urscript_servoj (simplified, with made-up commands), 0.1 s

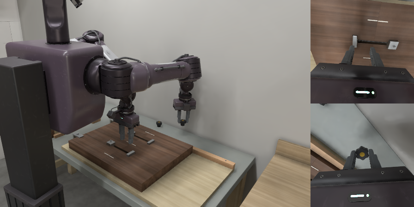R joints 91 27 -107 57 -73 10 81, 623 -231 81, 4 3 -100, 65 -76 0, 33. L joints 102 -15 -104 106 -70 6 21, 255 -125 108, 1 0 -100, 17 99 0, 40. Torso joints 789. Base. Camera -503 -683 630, 82 45 -35, 50 -87 3
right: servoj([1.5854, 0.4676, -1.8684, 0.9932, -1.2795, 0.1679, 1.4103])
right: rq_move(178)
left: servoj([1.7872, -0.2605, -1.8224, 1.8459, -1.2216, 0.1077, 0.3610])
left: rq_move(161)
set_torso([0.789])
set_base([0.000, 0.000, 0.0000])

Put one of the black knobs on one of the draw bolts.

right: servoj([1.6069, 0.4668, -1.8931, 1.0030, -1.2774, 0.1907, 1.4218])
right: rq_move(201)
left: servoj([1.7833, -0.2626, -1.8283, 1.8424, -1.2181, 0.1038, 0.3591])
set_torso([0.791])
set_base([0.000, 0.000, 0.0001])
